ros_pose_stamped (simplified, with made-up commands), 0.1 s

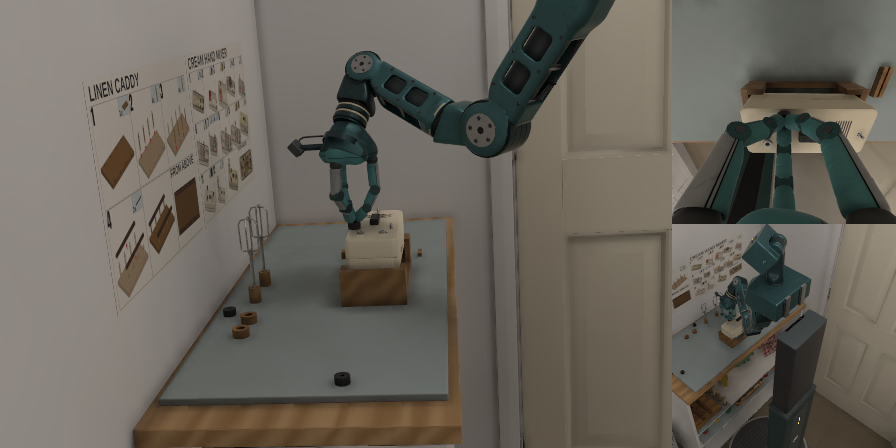R 485 -183 158, 0 0 -100, -50 -87 0, 1, tips 0 -8 153, 8 5 153, -7 4 153. Base. Camera 311 1291 527, 13 -96 -25, -99 -12 -8
pose: {position: {x: 0.4848, y: -0.1828, z: 0.1580}, orientation: {x: 0.966, y: -0.258, z: 0.001, w: 0.001}}
gripper: {position: 0.0009}
thumb: {thumb_x: 0.0000, thumb_y: -0.0085, thumb_z: 0.1529}
index: {index_x: 0.0079, index_y: 0.0046, index_z: 0.1528}
middle: {middle_x: -0.0075, middle_y: 0.0043, middle_z: 0.1530}
base: {forward: 0.0000, left: 0.0000, turn_left: 0.000}

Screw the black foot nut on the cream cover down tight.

pose: {position: {x: 0.4838, y: -0.1831, z: 0.1499}, orientation: {x: 0.932, y: -0.361, z: 0.001, w: 0.001}}
gripper: {position: 0.0086}
thumb: {thumb_x: 0.0000, thumb_y: -0.0135, thumb_z: 0.1530}
index: {index_x: 0.0119, index_y: 0.0066, index_z: 0.1528}
middle: {middle_x: -0.0115, middle_y: 0.0063, middle_z: 0.1530}
base: {forward: 0.0002, left: 0.0000, turn_left: 0.001}
